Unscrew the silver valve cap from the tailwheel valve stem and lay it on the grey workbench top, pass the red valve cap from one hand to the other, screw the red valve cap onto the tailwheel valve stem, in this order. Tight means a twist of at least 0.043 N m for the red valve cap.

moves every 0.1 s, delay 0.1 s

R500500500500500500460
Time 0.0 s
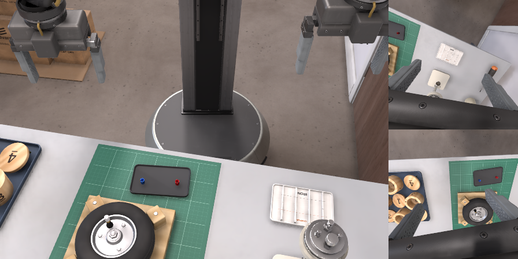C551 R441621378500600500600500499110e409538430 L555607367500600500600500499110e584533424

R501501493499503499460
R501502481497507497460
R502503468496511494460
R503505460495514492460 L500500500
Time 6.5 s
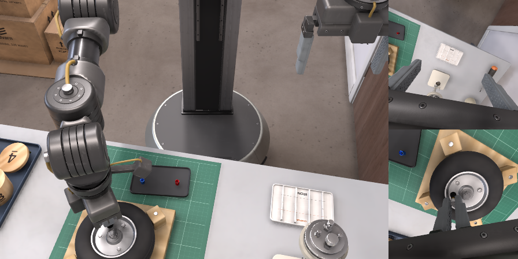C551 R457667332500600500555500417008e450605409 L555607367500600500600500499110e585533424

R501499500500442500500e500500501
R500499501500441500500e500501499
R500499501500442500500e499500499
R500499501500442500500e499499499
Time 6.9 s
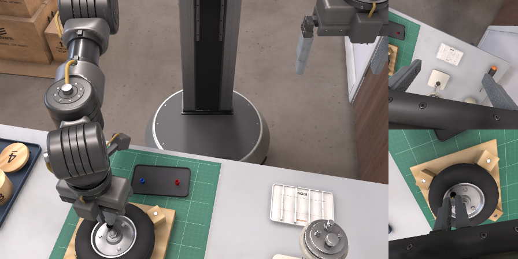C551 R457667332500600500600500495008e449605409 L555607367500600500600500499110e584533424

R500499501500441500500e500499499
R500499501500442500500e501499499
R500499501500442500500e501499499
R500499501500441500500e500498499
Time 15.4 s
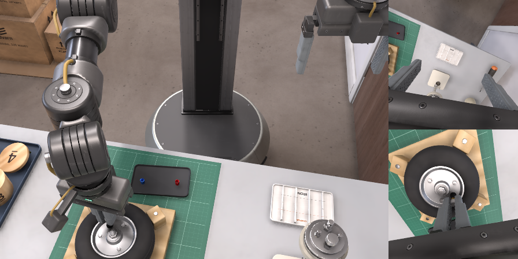C551 R457667332500600499403500526008e449604409 L555607367500600500600500499110e585533424

hold
hold
hold
hold
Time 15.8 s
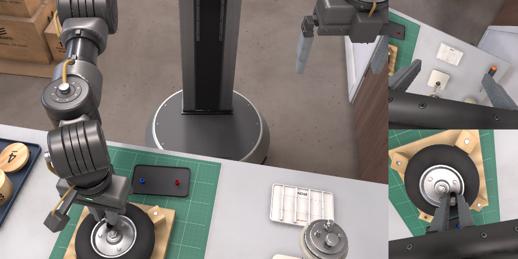C551 R457666332500600499403500524016e449605409 L555607367500600500600500499110e584533424

R500500499500522500500
R500499500500544500500
R501499501500555500500
R501500501500555500500
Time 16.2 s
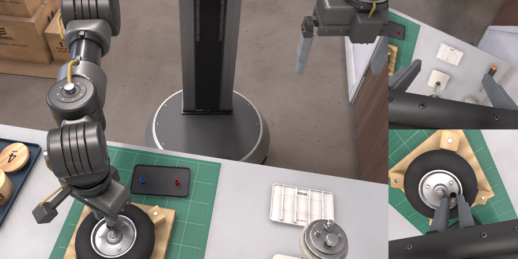C551 R457666332500600500420500560016e450606409 L555607367500600500600500499110e584533424

R500500500500555500500
R500500500500555500500
R500500500500556500500e506488498
R500499500500555501500e502493499
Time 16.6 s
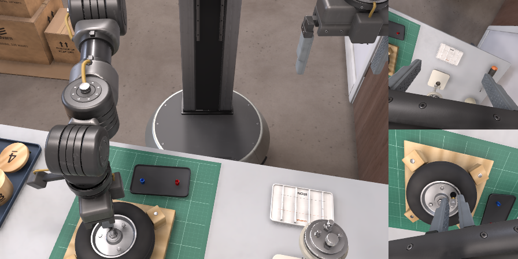C551 R457666332500600500486500599016e453606409 L555607367500600500600500499110e584533424

R500500501500555501500e501497499
R500499500500555500500e499499500
R500500500500556500500e498499501
R500500501500556500500e499500499
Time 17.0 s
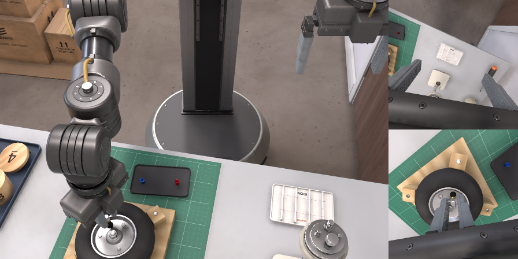C551 R457666332500600500560500580016e454604409 L555607367500600500600500499110e584533424

R500500500500556500500e498501501
R500500500500555500500
R499500500500556500500e499499501
R500498500500556500500e499503502
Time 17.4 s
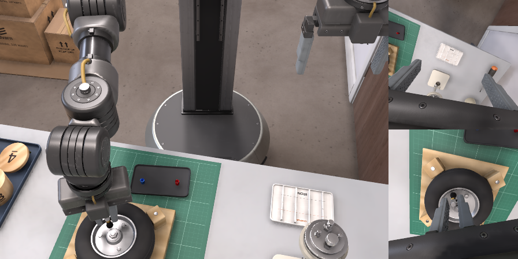C551 R457666332499600500599501514016e454604409 L555607367500600500600500499110e585533424

R500501501500556500500
R500500500500556500500e500499501
R501499500500556500500e499504502
R500500501500556500500
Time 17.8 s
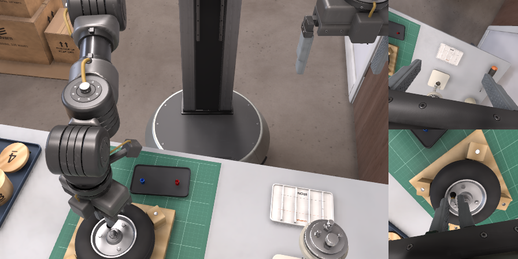C551 R457666332500600501579501439016e454603409 L555607367500600500600500499110e584533424

R500499500499556500500e503500499
R500500500499556500500e501502500
R500500500500555500500e499503502
R500500500500555500500e500500500
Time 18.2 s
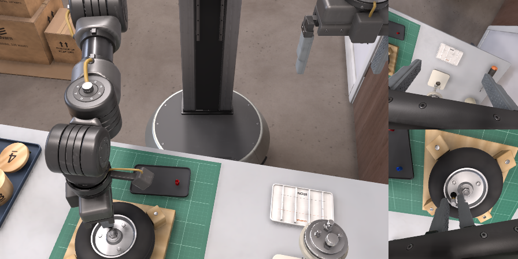C551 R457666332500600500502500400016e454604409 L555607367500600500600500499110e585533423

R500500500500556500500e501499500
R500500500500556500500e501499500
R500500500500556500500e501498501
R500499500500552500500e500501501
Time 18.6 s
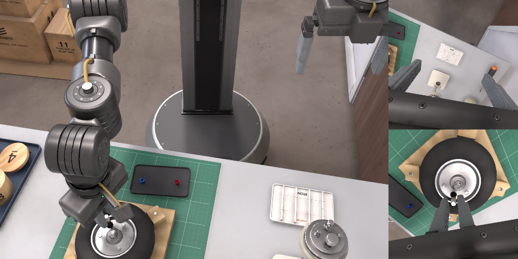C551 R457667332500600500437500422016e454604409 L555607367500600500600500499110e584533424

R500499499500533500500
R500500500500513500500
hold
R500501501500500500484
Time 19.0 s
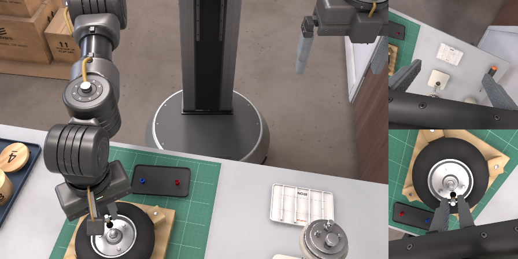C551 R457666332500600500412500452016e454602409 L555607367500600500600500499110e585533424

R500500500
hold
hold
R500499500500496500500
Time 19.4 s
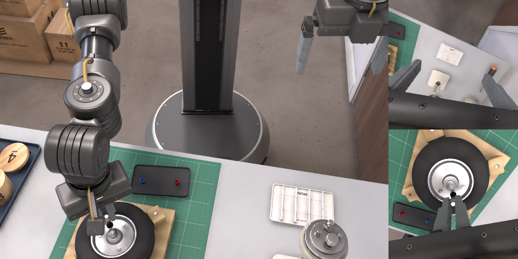C551 R457667332500600500412500453008e454603409 L555607367500600500600500499110e585533424

R500499500500477500500
R500499500500456500500
R500499500499444500500
R500499500499442500500
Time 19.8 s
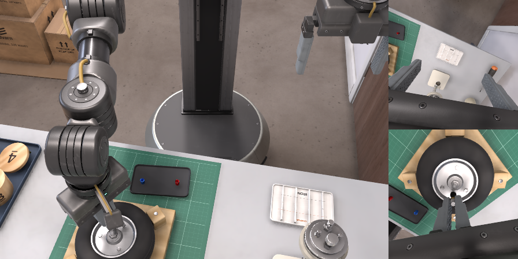C551 R457667332500600500447500415008e452607409 L555607367500600500600500499110e585533424

R500499500500442500500
R500499500500442500500e493486497
R500499500500441500500e497493498
R500499500500441500500e499500500
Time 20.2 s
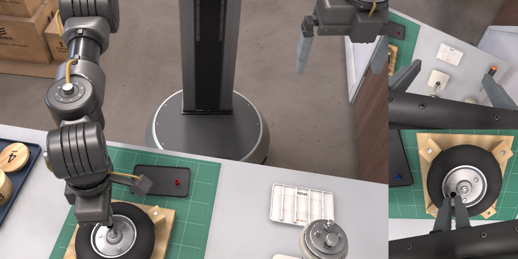C551 R457666332500600500516500401008e450604409 L555607367500600500600500499110e585533424

R500499501500441500500e500500499
R500499501500442500500e500499499
R500499501500442500500e501500499
R500499501500442500500e501499499
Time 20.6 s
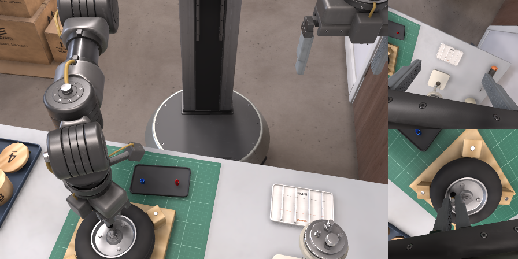C551 R457666332500600500584500446008e450604409 L555607367500600500600500499110e585533424

R500499501500441500500e501500499
R500499501500442500500e500500499
R500499500500442500500e501500499
R500499500500442500500e500500500
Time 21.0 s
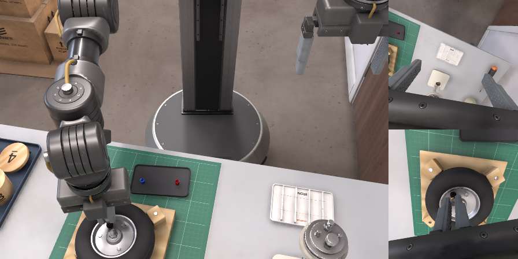C551 R457666332500600500597500525008e450604409 L555607367500600500600500499110e585532423

R500499500500442500500e500500500
R500499500500441500500e500499500
R500499500500441501500e501501501
R500499500500441500500e500501501
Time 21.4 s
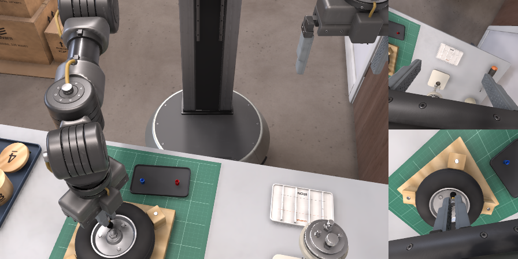C551 R457666332500600500547500588008e450604409 L555607367500600500600500499110e584533424

R500499500500441500500
R500499500500442500500e499499501
R500499500500442500500e500504502
R500499500500442500500e499502502
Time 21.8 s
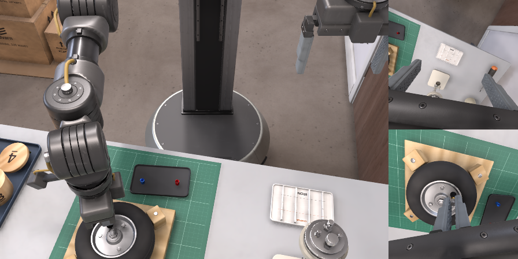C551 R457666332500600500466500594008e450603409 L555607367500600500600500499110e584533424

R500499500499441500500e498500499
R500499500500443500500e499499501
R500499500500457500500
R500499500500472500510
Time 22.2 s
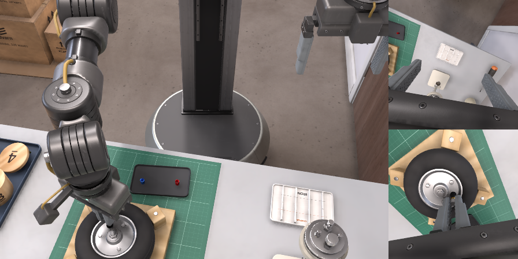C551 R457666332500600500407500536008e449604409 L555607367500600500600500499110e584533424

R500499500500487500508e499499501
R500499500500495500500
hold
hold
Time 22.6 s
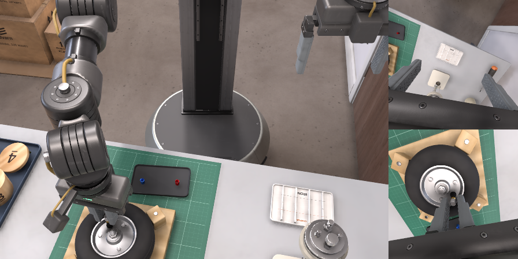C551 R457666332500600500403500524016e449603409 L555607367500600500600500499110e584533424

hold
R500499500500522500500
R500499500500544500500
R500500501500555500500
R500500501500556500500
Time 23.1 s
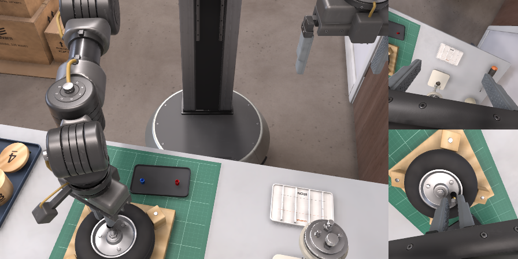C551 R457666332500600500426500567016e451607409 L555607367500600500600500499110e584533424

R501501501500555500500
R501500500500556500500e511487498
R500500500500555501500e508485498
R499498500500556501500e503490498
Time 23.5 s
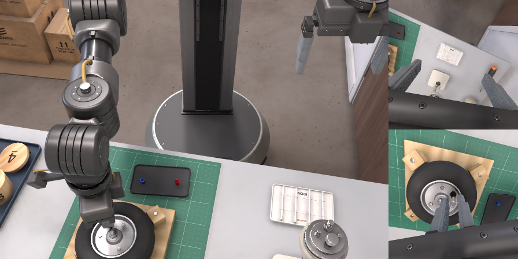C551 R457666332500600500486500599016e454607409 L555607367500600500600500499110e584533424

R500500501500556500500e501499499
R500500500500555500500e500499501
R500500500500555500500e499499500
R500499500500555500500e498500499
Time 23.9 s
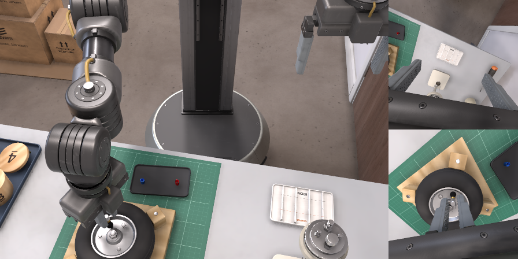C551 R457666332500600500560500580016e454604409 L555607367500600500600500499110e585533424

R500499501500556500500e500499499
R500500501500556500500e500500499
R500500500500555500500e499499500
R500500500500556500500e498500500
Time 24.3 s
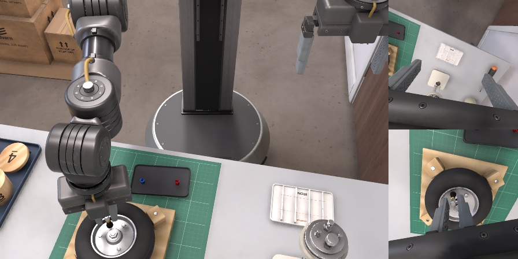C551 R457666332499600500600501503016e454604409 L555607367500600500600500499110e584533424

R500499500500556500500e498499500
R500500500500556500500e499500501
R500500500500556499500e499502501
R500500500500555499500e500501501
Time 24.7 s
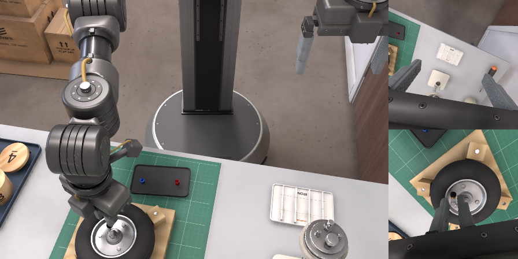C551 R457666332500600501579501438016e454604409 L555607367500600500600500499110e584533424

R500499500500556500500e500499501
R500500500500555500500e501499501
R500500500500556500500e500501501
R500500500500556500500e501502501
